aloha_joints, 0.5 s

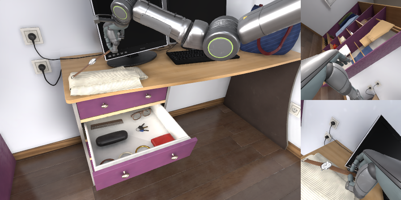R joints 48 19 62 -14 -76 46, 867 -425 896, 12 -12 -99, 73 -66 17, 3, tips 21 41 128, 22 70 130, 7 54 75, -12 51 67, -26 50 60. L joints 3 36 103 71 -21 56, 665 367 968, 54 -84 -7, -84 -54 3, 114, tips 18 13 147, 25 -124 148, 5 -124 149, -15 -125 145, -33 -123 122. Torso joints 742. Camera 436 261 1169, 28 -78 -56, -94 -35 3
[0.055, 0.637, 1.801, 1.246, -0.363, 0.982, 1.00, 0.018, 0.013, 0.147, 0.025, -0.124, 0.148, 0.005, -0.124, 0.149, -0.015, -0.125, 0.145, -0.033, -0.123, 0.122, 0.830, 0.332, 1.078, -0.245, -1.321, 0.801, 0.03, 0.021, 0.041, 0.128, 0.022, 0.070, 0.130, 0.007, 0.054, 0.075, -0.012, 0.051, 0.067, -0.026, 0.050, 0.060, 0.742]

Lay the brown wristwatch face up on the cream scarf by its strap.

[0.055, 0.636, 1.802, 1.246, -0.363, 0.982, 1.00, 0.018, 0.013, 0.147, 0.025, -0.124, 0.148, 0.005, -0.124, 0.149, -0.015, -0.125, 0.145, -0.033, -0.123, 0.122, 0.855, 0.383, 0.790, -0.086, -1.168, 0.774, 0.00, 0.022, 0.050, 0.124, 0.023, 0.061, 0.125, 0.008, 0.054, 0.074, -0.012, 0.051, 0.067, -0.026, 0.050, 0.060, 0.742]
